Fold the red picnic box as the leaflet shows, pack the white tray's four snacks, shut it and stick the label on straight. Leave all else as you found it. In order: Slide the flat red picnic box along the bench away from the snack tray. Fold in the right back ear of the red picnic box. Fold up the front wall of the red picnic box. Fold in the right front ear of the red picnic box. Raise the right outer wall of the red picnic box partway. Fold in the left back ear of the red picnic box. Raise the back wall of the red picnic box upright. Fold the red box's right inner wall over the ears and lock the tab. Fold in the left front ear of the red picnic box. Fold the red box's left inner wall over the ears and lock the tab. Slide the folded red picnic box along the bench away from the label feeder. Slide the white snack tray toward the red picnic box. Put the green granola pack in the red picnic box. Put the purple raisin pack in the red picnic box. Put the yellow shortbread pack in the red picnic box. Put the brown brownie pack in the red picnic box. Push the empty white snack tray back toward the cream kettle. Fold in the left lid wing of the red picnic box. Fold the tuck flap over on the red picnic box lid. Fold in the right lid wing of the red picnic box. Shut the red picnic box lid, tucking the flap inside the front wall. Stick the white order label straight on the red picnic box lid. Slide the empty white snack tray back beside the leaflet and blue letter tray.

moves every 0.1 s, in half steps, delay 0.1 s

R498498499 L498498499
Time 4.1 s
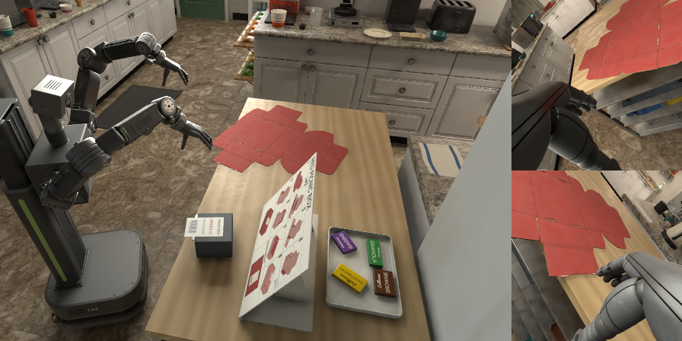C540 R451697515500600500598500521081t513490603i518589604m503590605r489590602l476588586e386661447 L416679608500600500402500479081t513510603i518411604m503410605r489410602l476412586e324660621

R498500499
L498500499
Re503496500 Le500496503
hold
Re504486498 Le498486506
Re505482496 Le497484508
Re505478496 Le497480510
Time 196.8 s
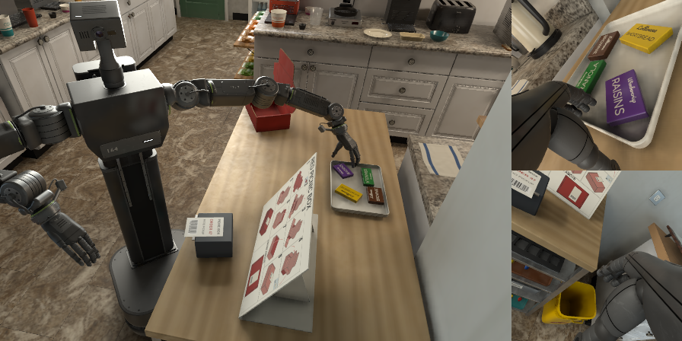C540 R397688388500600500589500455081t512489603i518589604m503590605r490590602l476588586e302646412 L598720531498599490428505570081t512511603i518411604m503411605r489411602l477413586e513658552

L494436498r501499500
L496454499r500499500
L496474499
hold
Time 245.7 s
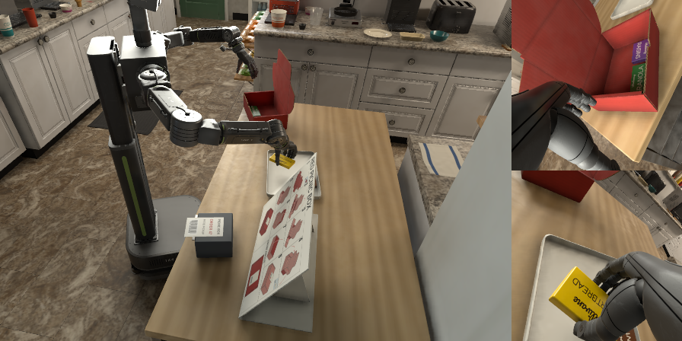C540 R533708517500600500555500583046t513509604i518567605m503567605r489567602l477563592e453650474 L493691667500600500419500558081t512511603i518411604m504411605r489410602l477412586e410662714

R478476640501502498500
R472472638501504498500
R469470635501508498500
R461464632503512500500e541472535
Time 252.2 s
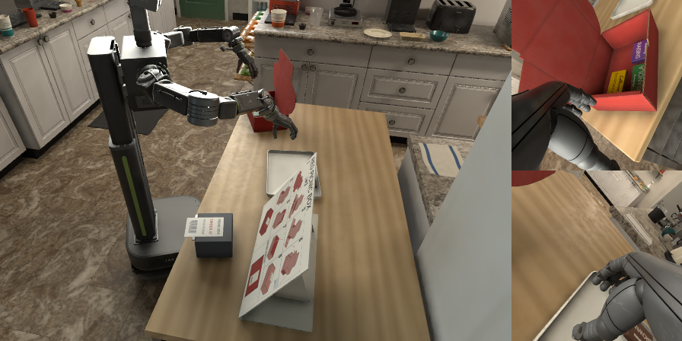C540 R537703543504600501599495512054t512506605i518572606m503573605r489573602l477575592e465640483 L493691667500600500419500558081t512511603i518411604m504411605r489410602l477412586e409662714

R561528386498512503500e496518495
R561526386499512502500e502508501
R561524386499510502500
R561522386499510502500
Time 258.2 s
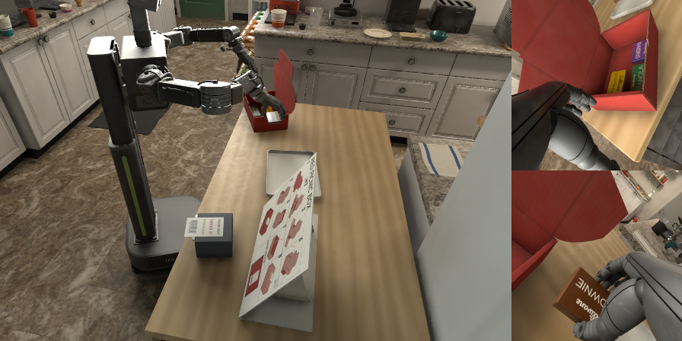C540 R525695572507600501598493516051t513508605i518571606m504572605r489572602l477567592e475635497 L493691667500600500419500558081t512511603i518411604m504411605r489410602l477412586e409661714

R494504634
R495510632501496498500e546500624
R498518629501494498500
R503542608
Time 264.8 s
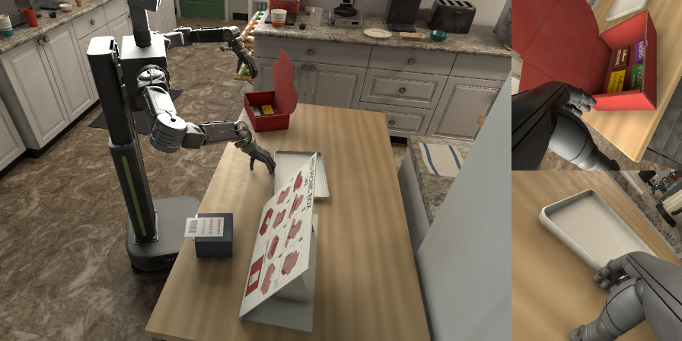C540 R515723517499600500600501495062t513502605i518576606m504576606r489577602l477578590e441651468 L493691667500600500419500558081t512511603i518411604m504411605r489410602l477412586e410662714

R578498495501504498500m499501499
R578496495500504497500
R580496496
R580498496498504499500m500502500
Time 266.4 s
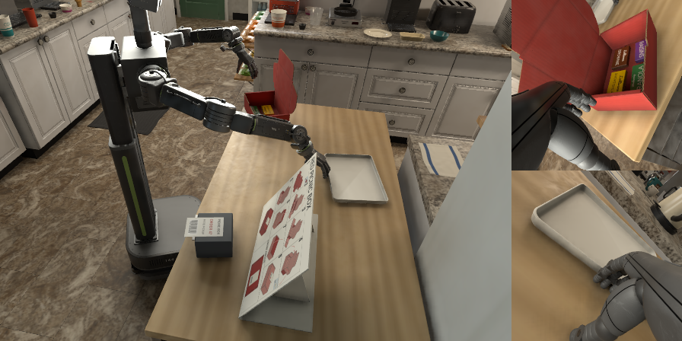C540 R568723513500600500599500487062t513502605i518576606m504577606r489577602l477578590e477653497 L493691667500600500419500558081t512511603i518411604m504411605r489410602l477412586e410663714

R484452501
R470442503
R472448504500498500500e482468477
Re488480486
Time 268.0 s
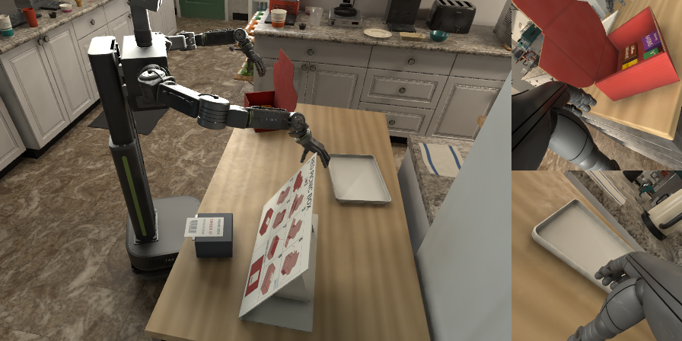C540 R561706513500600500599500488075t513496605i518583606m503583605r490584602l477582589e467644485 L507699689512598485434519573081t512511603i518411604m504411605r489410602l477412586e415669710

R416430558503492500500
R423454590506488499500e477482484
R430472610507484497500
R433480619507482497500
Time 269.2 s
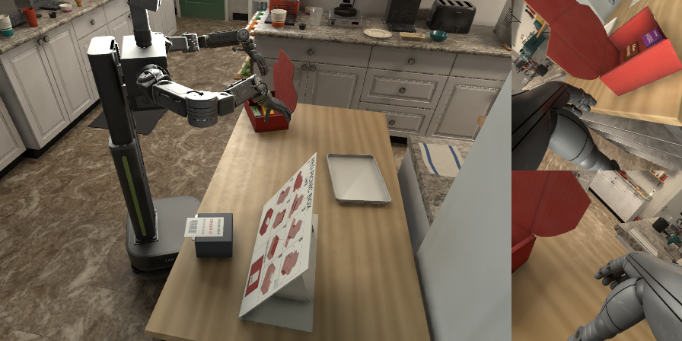C540 R525690563505599514597492521075t513496605i518583606m503583605r490584602l477582589e466639485 L508699691513598484437521575081t512511603i518411604m504411605r489410602l477412586e417669709

R424488615515468493500e533492533
R422492614515468493500e537490541
R422502614515466493500
R422514611515466493500
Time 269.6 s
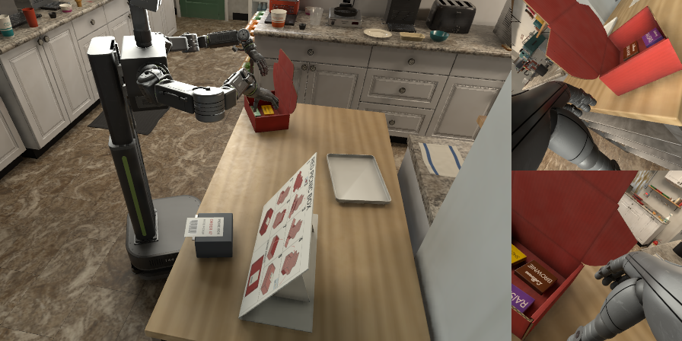C540 R513688582506597523592485537075t513496605i518583606m503583605r490584602l477582589e472637491 L508699691513598484437521575081t512511603i518411604m504411605r489410602l477412586e417669710

R423526607515466493500
R422538604515466493500
R422546601515466493500e545546567
R422552601515466493500e544548572
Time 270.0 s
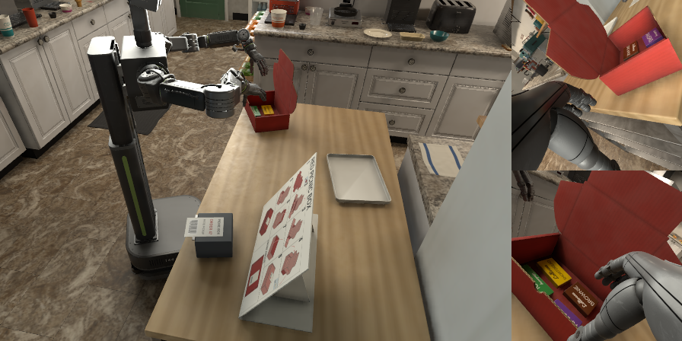C540 R502692599505595530583479551075t513496605i518583606m503583605r490584602l477582589e478641498 L508699691513598484437521575081t512511603i518411604m504411605r489410602l477412586e417669710

R423552600515468493500
R427550593515470493500
R446536567511478495500
hold
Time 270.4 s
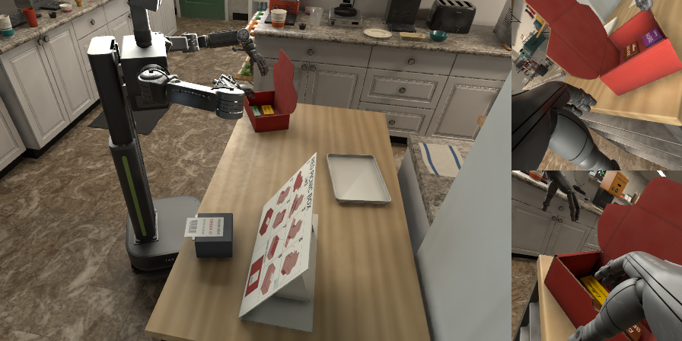C540 R489700616502592538572472564075t513496605i518583606m503583605r490584602l477582589e484650511 L508699692513598484437521575081t512511603i518411604m504411605r489410602l477412586e417669710

hold
hold
hold
hold
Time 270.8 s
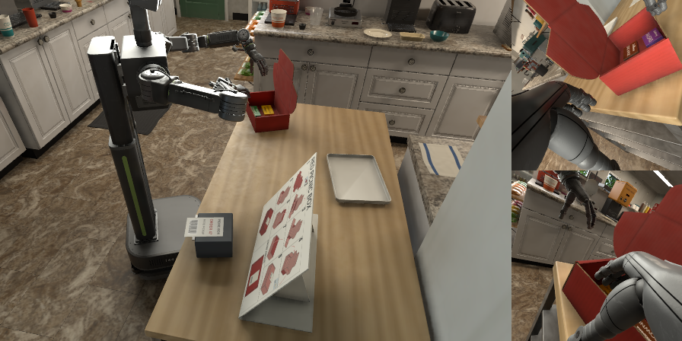C540 R485703621501591541568469567075t513496605i518583606m503583605r490584602l477582589e486653515 L508699692513598484437521575081t512511603i518411604m504411605r489410602l477412586e417669710

hold
hold
R501500496 L498498496
hold
L498498496
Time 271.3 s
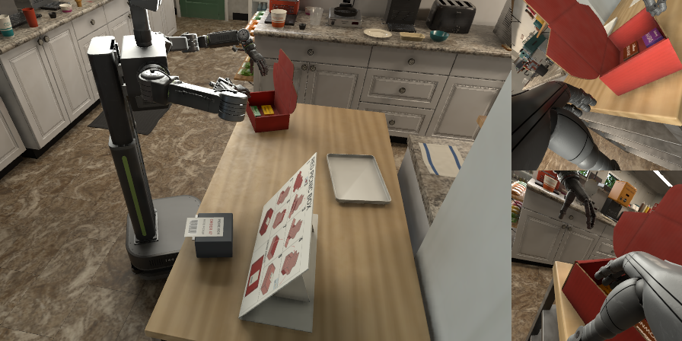C540 R486703620501591541568470567075t513496605i518583606m503583605r490584602l477582589e486653515 L508700691513598484437521575081t512511603i518411604m504411605r489410602l477412586e417669710

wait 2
Rt504502500i500502499
Rt526518500i500508497m500507500r499503500l499502499
Rt545541490i502525488m500521497r499510498l497506497
Rt543561474i504532480m500534489r497524491l494512492
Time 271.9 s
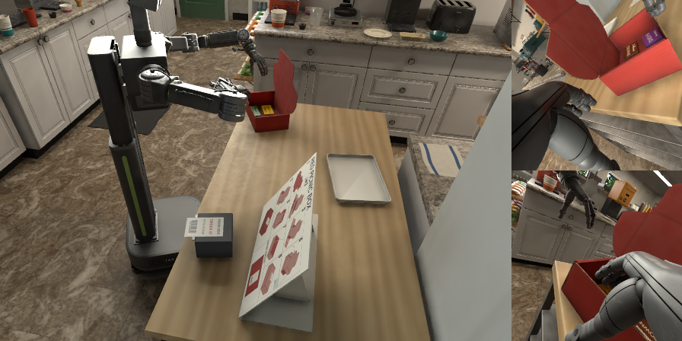C540 R486703620501591541568470567073t521500606i518586605m503585605r490584602l477582589e486653514 L508700691513598484437521575081t512511603i518411604m504411605r489410602l477412586e417669710

Rt515569461m500535482r496530484l492517487
Rt489554467m501520488r497525484l492515486
Ri501504496m501509492r498513489l495510490
Rt490510494i501503496m500505495r499505494l498504495
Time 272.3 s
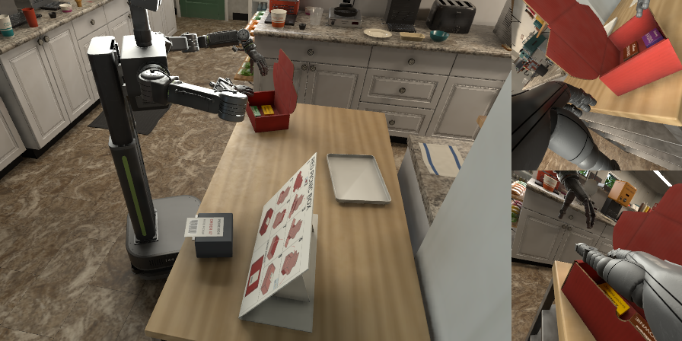C540 R486703620501591541568470567028t556581566i522617585m504625590r486619586l468599577e486653514 L508700691513598484437521575081t512511603i518411604m504411605r489410602l477412586e417669710

Rt494504499l499502497
Rm500502498l499502498 Lt505497501i500498499m500499500
Ri500501499 Lt527481502i501490496m500493499r500497499
Lt547456492i503482490m500484496r499490496l498496498
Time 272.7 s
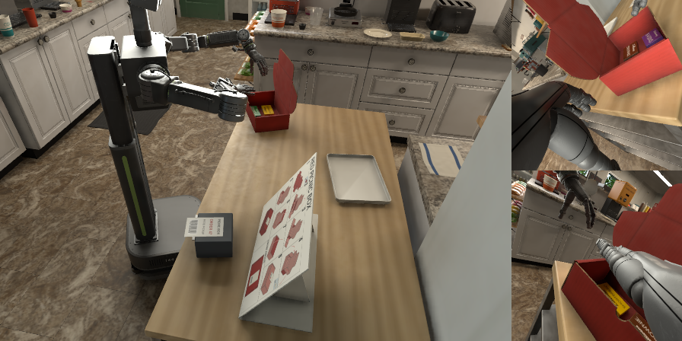C540 R486703620501591541568470567025t548587563i523620582m504629586r485621582l467601575e486653514 L508700691513598484437521575081t513510603i518411604m504410606r489410602l477412586e417669710

Rl500502498 Lt544434475i504474481m500473489r498483492l495494496
Rl500502498 Lt514426461m500470483r497479488l492489491
Rl500502498 Lt487442467m500481488r497479484l492489489
Lm500491492l495491491
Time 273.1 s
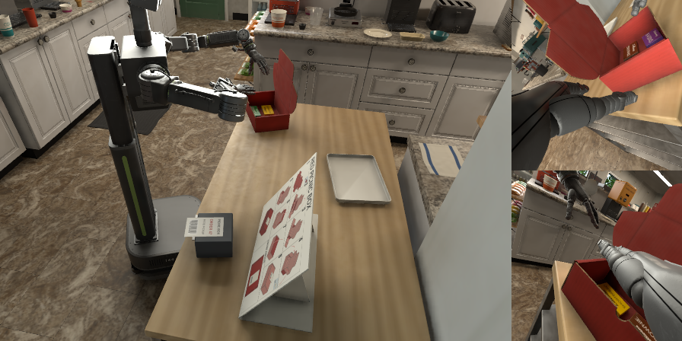C540 R486703620501591541568470567025t547587563i523620581m504629586r485621582l467604571e486653514 L508699691513598484437521575040t564434575i521386588m504378592r487389592l471405580e417669710

Lt488489493i501496495m500496496r499493493
Lt494496499m500497497
R498520496500498500500 L512498497500502500500l499498498
R501556496l500499500 L538496495500508500500l499498498
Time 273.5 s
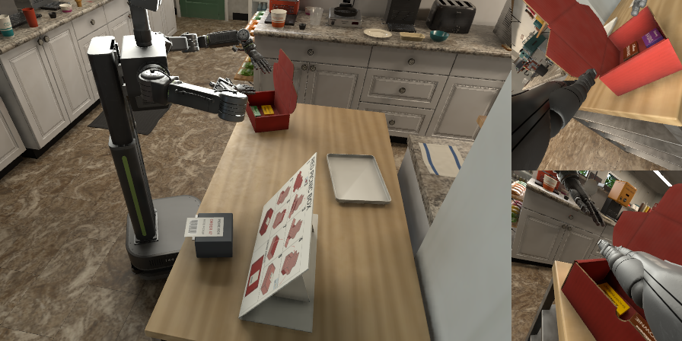C540 R486703620501591541568470567025t547587563i523620581m504629586r485621582l467605570e486653514 L508699691513598484437521575023t548414563i522383586m503372586r485379582l467398573e417669710

R501580496500496500500e494554501 L561496487500512500500
R501580496l500499501e493554503 L569496476500514500500l500498498
R501564496e493544503 L555496461500512500500l500499499
R498552496e493538503 L531496451
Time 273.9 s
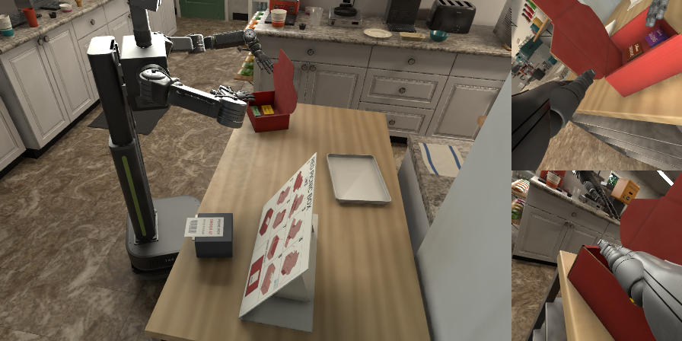C540 R486715620500591541567470568025t547587563i523620581m504629586r485621582l467604571e484662514 L518699689512598483442521578023t547413563i522383586m503371586r485379582l466396571e430668702

R497538498e496526502 L499498450
R496524499 L468498459501500498500l500500499
Rr500501500 L449502465501498498500i502496495
Rm500499501r500501500 L443504463500494500500i503495494e437510536
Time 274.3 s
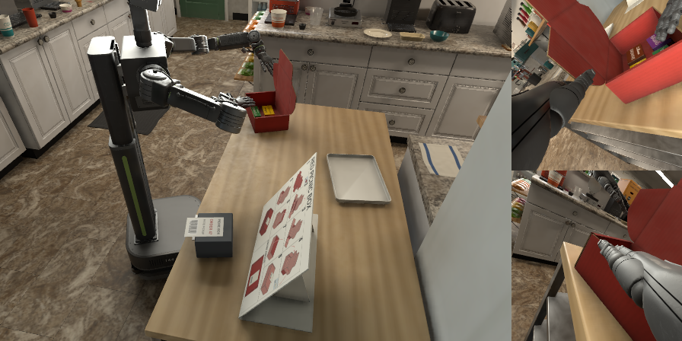C540 R486719620502591541566468568027t547587563i522623578m503630584r485622581l468604571e484665515 L519699683512598483443521580022t547413563i520385588m503371586r485379582l467396571e430669702

Rr501498503l498499501 L446504456500492500500i501496496m501499499l500499499e438502534
Ri501496505m501498503r501497504 L451502445500488500500l500499499
Rm501498503r501496505l497499501 L459498438500484500500i500497497m503499498
R498512496i502495506r500496505 L467496434500480500500i500498497m504500500l499499498
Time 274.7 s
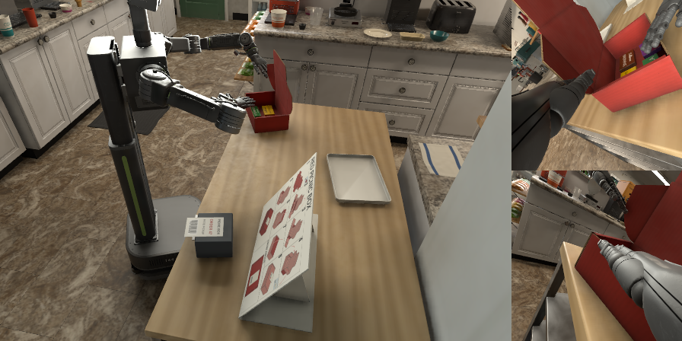C540 R486719620503591541566467568028t547587563i522623578m503631584r485625578l468603572e484666515 L510700676513598484439521577025t547413563i523380583m501370585r485379582l467397572e419670708

Ri502494506m500496505r500496505 L472494430500476500500m504499498
Ri502494507m500495505r500496505l497499500 L477492426500472500500m505500499
Rm500495505r500496505 L484492424500468500500i500499499m506499499l500499499
L490492421500466500500m509499499l500499499
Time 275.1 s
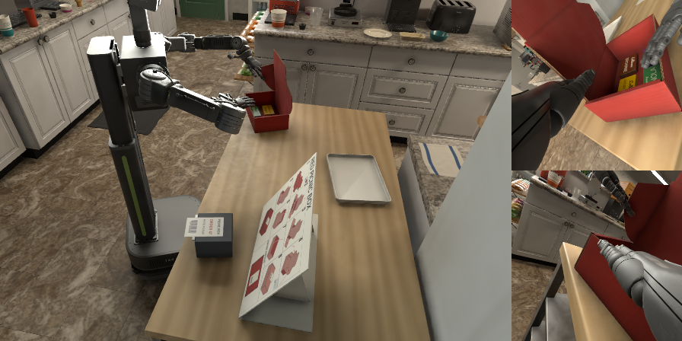C540 R486719620503591541566467568026t547587563i522622579m504630585r485623580l467603572e484666514 L505699666515598486428521567023t547413563i523381583m496373587r485379582l466397572e413669711

Ri501494507m500498502r500496505 L498492422500464500500i498498498m511498499
Ri501493507r500496505l499500500 L505492422500462500500i498498498m513498498l500499498
L512494425500460500500i497498497m514497498
Ri502493507m500501499r500496504 L521494426501458498500m515497498
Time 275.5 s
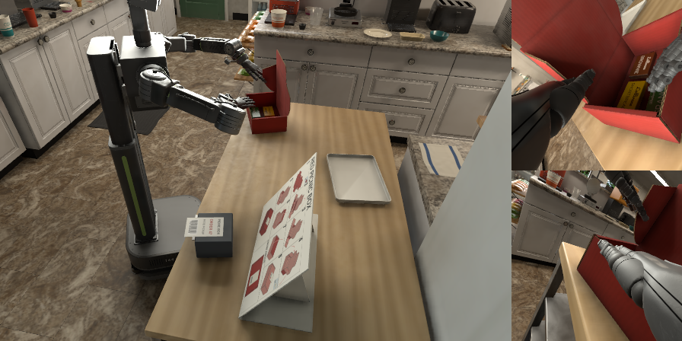C540 R486719620503591542566467567025t547587563i522622580m504626588r485622582l465602572e484666514 L504698654517598489415520549023t547413563i524380582m494374587r484379582l466396571e415670710

Ri501493507m500502498r500495504l501500500 L532496432501458498500m516497497l500499499
Rm500502498r500498502 L541496436501460498500i498499497m515496495l500499499
Ri502493508 L539496449501468498500m515495494
Ri503493508m500501499l501500500 L526498467i498499497m515494493l500499499
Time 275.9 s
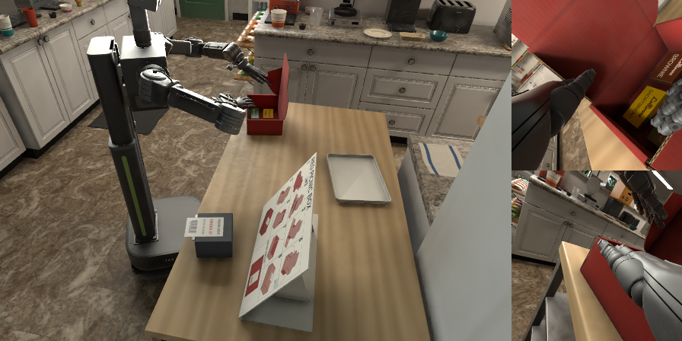C540 R487719620503591542566467567025t547587563i521621579m504628586r485618586l465602572e484666514 L508698643519598494405520525023t547413563i523380582m500375589r485379582l467396572e425674704

Ri504493508r501500500 Li498499496m515494492
Ri505493509r500502498l501501500 Li498498495m515495492
Ri505492509 Li499497494m516496493
Ri505491510r500501499l501500501 L501496496501504498500i499497494m516496494
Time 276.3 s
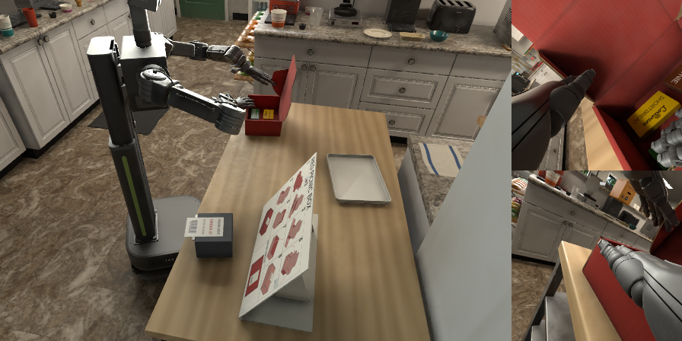C540 R487719620503591541567467567027t547587563i522624578m504629585r485620584l466604571e484666514 L511698640520598496403520516025t547413563i522379579m503372586r485379582l467396571e429676700

Ri504489512l501500500 Li498499498
Rr500501498 Li498501501
Ri503489512l500499501 L502498497
Rl499500499 L497498500503506500500i498500502m514498495e498490506
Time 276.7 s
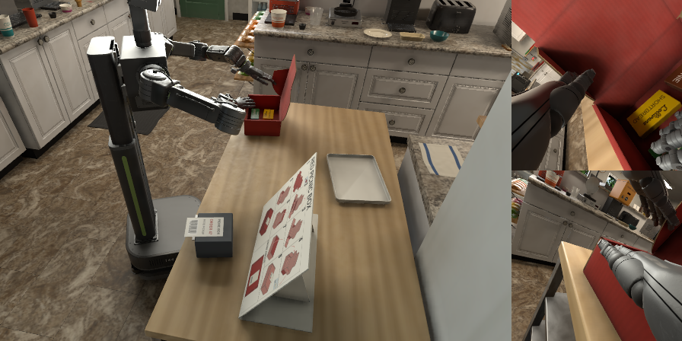C540 R487719620503591542567467567026t547587563i523623578m504629585r485621583l468602573e484666514 L511698640520598496403521516026t547413563i523378577m504371585r485379582l467396571e429676700

Ri503488512 L479500519503518500500i498500502
L455500542503530500500i498501502
Ri502488512 L443500562501538498500
Ri501489511 L440502575500538500500i498501501m512499497
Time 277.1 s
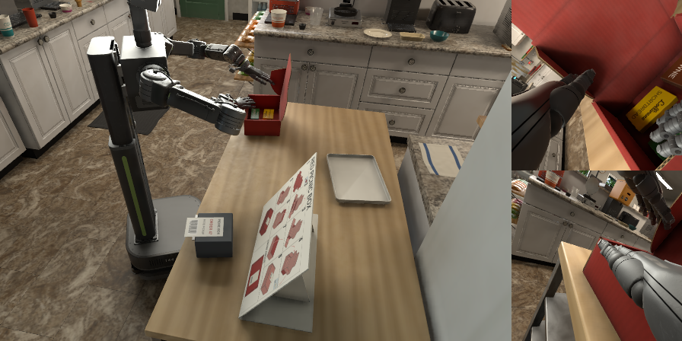C540 R487719619502591542567467567025t547587563i525621581m504629585r485621582l467601574e483666514 L507698644520598495405521525027t547413563i523379580m506368582r485379582l467396571e422673706

L452502586500534500500i498500501m510500498
L463504592502526501500i498499499m508502501
Ri500496504 L475500596500520500500i497500500m505502502
Ri500498501 L481488595501512498500i495501502m502502503
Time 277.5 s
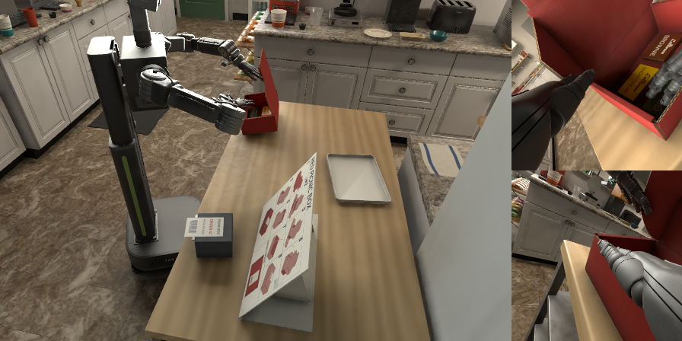C540 R486721620501591541567469568021t547587563i525612590m504629585r485621582l467601574e484666515 L499699657519598491412521542028t547413563i525378579m514367579r485379582l467396571e407667713

Ri498505495 L486454574497502493500i494501501m500504505
Rt498501500i497508492 L491416550495494486500i494501501m499504505
Rt497501500i498508493 L494386525492486480500m499504505
Ri499505495 L498372506490482476500i492497497m500503504
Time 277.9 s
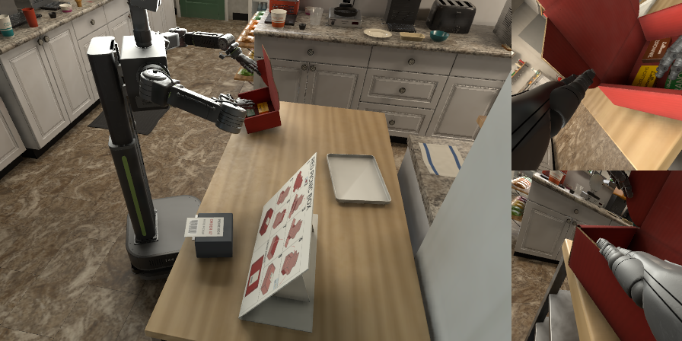C540 R486721620500592540566470569024t548587562i523617585m504629585r485621582l467601574e484666515 L497691669523597489414526544023t547413563i527384585m511370584r485379582l467396571e400662716

L509370487489480475500i491496497m500503503e499472504
Ri499498502 L521378468487478473500m500502502e524482498
Rt501500500i500500499 L542398446488478472500i489494495m500502502e554498490
L558420426488478472500i491491491m499502502
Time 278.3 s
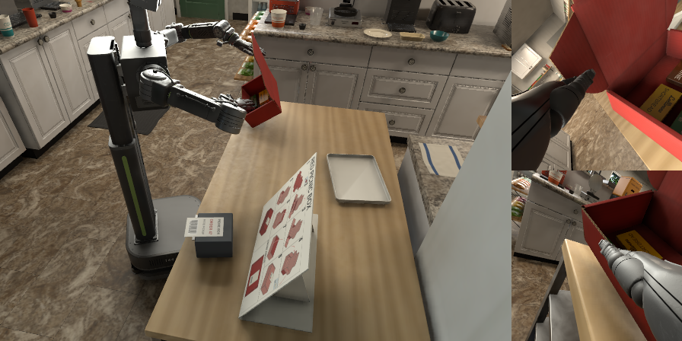C540 R486721620500591541566470568024t546588562i522620582m504629585r485621582l467601574e484666515 L499673668535593487414538534020t547413563i527388590m506372586r485379582l467396571e400659717

Ri501502497 L570444410490480473500i493493491
L574458401490482476500i497494492m498500500
Ri501502496 L576472395491484479500i503498498m499498498
Ri501502498 L576482392493488483500i502501502
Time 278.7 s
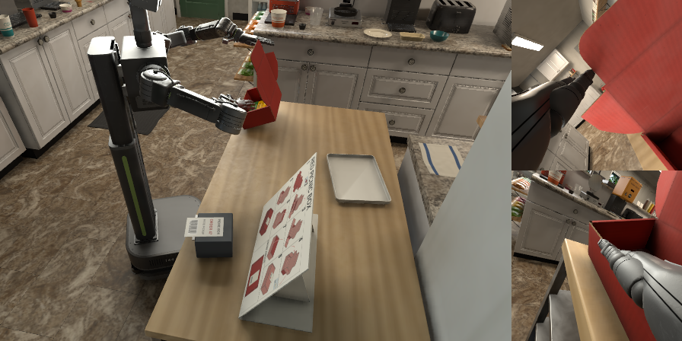C540 R486721620500591541567470568024t547587562i522619583m504629585r485621582l467602574e484666515 L512661653551585487418553520024t543412563i516377578m504373587r485379582l467396571e420663710

Ri501501497 L575496389497492488500i506503503
Ri502501498l500502498 L570506393t505502500m500499499
Ri501498501l499502497 L548508421t506502500
Ri502501497 Lt506502499i501500500
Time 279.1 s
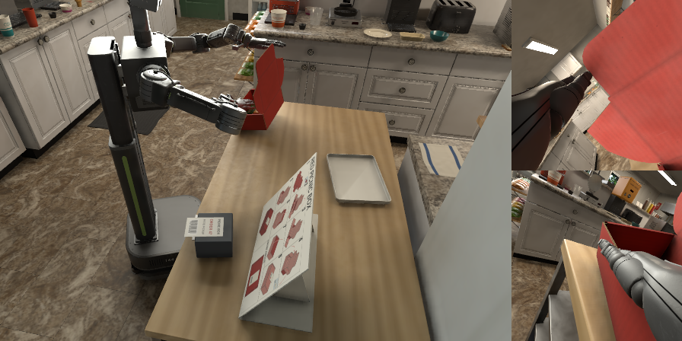C540 R486721620500591541567469568025t547587562i521620582m504629585r485621582l467602573e484666514 L523659638557581487420558515023t543412563i521380581m504372586r485379582l467396570e434667700

Ri502502496
Lt501500500
Ri501502495l500502498 L497500500t499499500
hold
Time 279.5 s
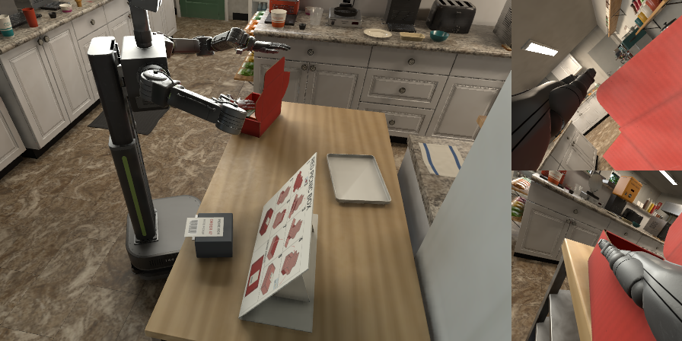C540 R486721620500591541567470568024t547587562i523619584m504629585r485621582l466602573e484666515 L526660632558581487421559515025t548413562i522380581m504371586r485379582l467396570e438668696

hold
R498474499i499500501l500501498 L497500515502504501500t501500500
R498448499500502500500 L491502533502508504500e477486525
R499428492494506505500i499498503 L489502546502510504500e464484536
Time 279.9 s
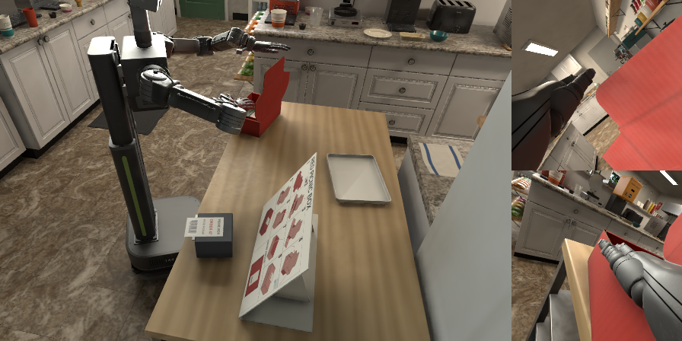C540 R486719620500591541567470568025t547587562i523621580m504629585r485621582l466603572e484664514 L526660633557581487421558517025t548413562i522380581m504371586r485379582l467396570e437667697

R499426482485514511500i500500501l500501499 L485502551504510505500t499500500
R497438470475520517500 L488502551504510505500
R498454462470524520500 L488502551504510505500
R498464459469526522500i500500499l500501498e505422511 L489502549504510505500
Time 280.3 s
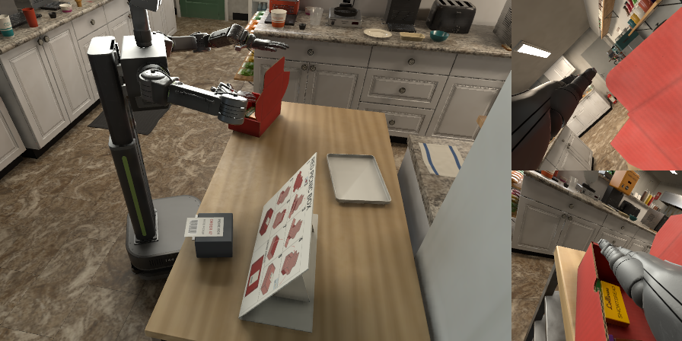C540 R486709617498594535572478565025t547587562i522621581m504629585r485621582l467603572e486654514 L525661641554583485420556522025t549413562i522380581m504371586r485379582l467396571e432665702

R499468457469528522500i500501498 L488502548504510505500t498499500
R499470457466528523500 L486502549504512505500
R499472457466528523500i500501499l500501499 L486502549504512505500t501500500
R499472457466528523500 L488502551504510505500t501500500
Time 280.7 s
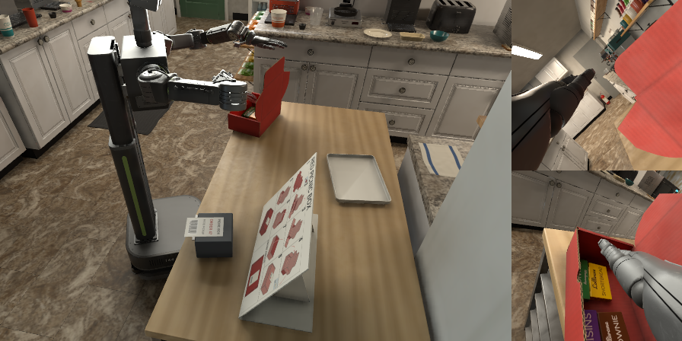C540 R486703609488598517584501554024t547587562i522620583m504629585r485621582l467603572e486640516 L523661650550585484420553529024t546412562i522380581m504371586r485379582l467396570e425662707

R499472457468528524500i500501498 L489502549504510505500
R500474456468526524500i500502498l499501498e493444517 L489504549504510505500t499500500
R503480455468526524500e491438516 L488502548504510505500t500501500
R508498454470524520500i500501498e491444516 L488502548504510505500t499500500
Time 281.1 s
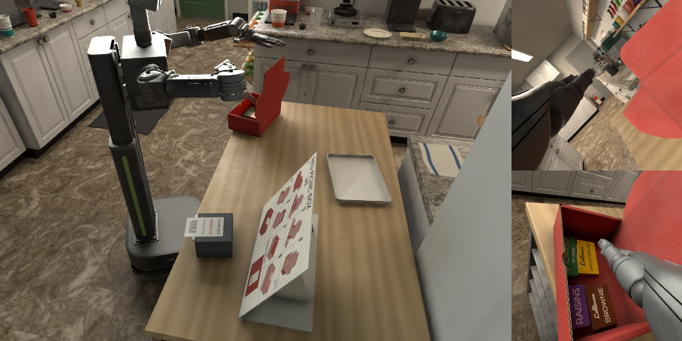C540 R486699602478597503590519540024t547587562i522620583m504629585r485621582l467604571e485634518 L521662658547586483420550534024t547413562i522380581m504371586r485379582l467396570e421660709

R514520453475520517500i500501498l500501499e493464513 L486502549504510505500
R519544457483514510500l500501499e499492504 L488502548504512505500
R521558464i500501499e504516495 L488502548504512505500
R524556470i500502498l500501498 L489502546504512505500
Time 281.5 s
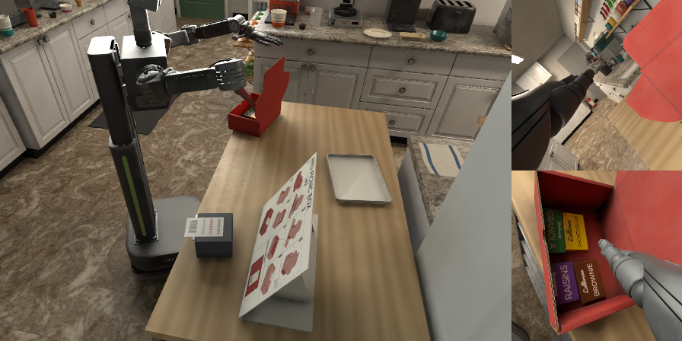C540 R488701594468594493591533525024t547587562i522620583m504629585r485621582l466604571e484627519 L519663666544588482421547540024t546413562i522380581m504371586r485379582l467396570e417659711

R527546473e504540481 L489502546504510508500
R534530477500496500500i500502498l500501499e501530478 L488504548504510508500
R538514481500492500500l500501499 L488506548505510506500
R546504484501488498500 L489510546504512505500
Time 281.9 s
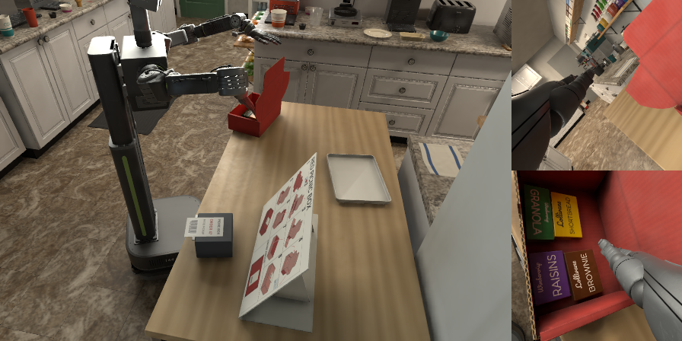C540 R492710590467594491591535524025t547587562i522621581m504629585r485621582l467603572e485633517 L517663674539590481422543546024t546413562i522380581m504371586r485379582l467396571e415659712

R552500486501486498500 L489512546504512505500
R555498488501486498500 L490514545505512506500
R554498490500486500500 L491514543505512506500
R555498493500486500500l499501498 L491522536505514506500
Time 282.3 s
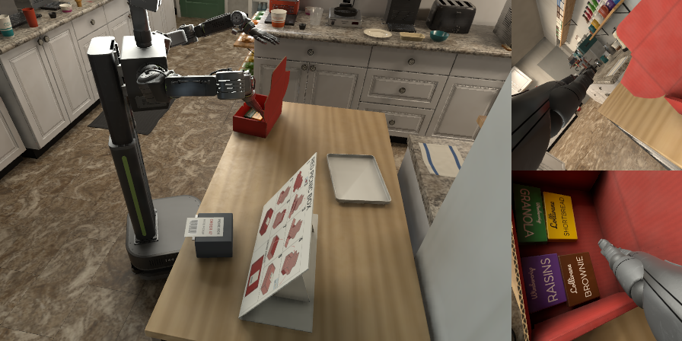C540 R501710588468594489589534530025t547587562i522621581m504629585r485621582l467603572e484634514 L516665682535592480424540552024t546413562i522380581m504371586r485379582l467396571e415659713

R554500494500484500500r500499501 L493530527504514508500
R555500496501484498500l499500499 L493538520504514508500
R556500498501484498500 L495542516504514508500
R556498501501484498500l499501498e507506517 L495546514507514507500e513508492
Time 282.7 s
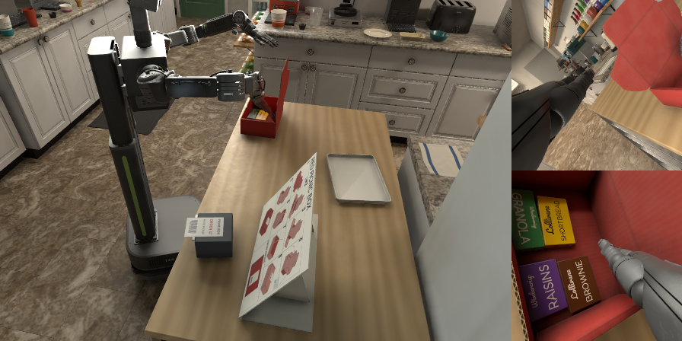C540 R510710587468594486586535538025t547587562i522621581m504629585r486620583l467602573e484636514 L514670688530593480427536559024t546413562i522380581m504371586r485379582l467396570e416660712

R555498503500484500500l500502498 L496546512505514506500e517504493
R554498507501484498500r499502499l500501498 L498546506505512506500
R554498507500486497500l500502498 L498548503505512506500
R555498510500486497500r498503497 L498548499505512506500
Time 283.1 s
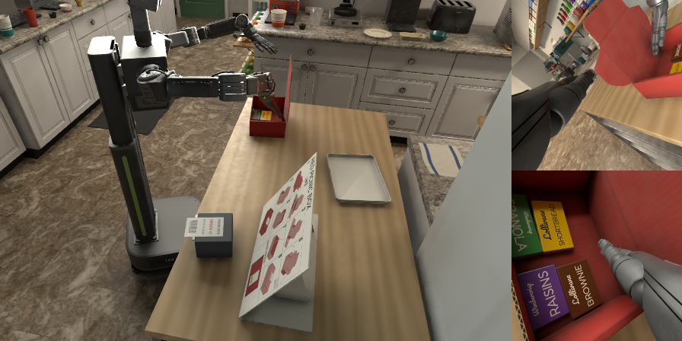C540 R520710587469594483582535546025t547587562i522621581m504629585r486619584l467603573e486637517 L514678690524595480431531566024t546413562i522380581m504371586r485379582l467396570e417662711

R549494511500486500500r498502497 L498550499505512506500
R525470510500490500500r498503497l500500499 L500550497505512506500
R496444512501494498500r499503496 L500550497505512506500
R473422513r499504495e490458493 L498548496504512505500
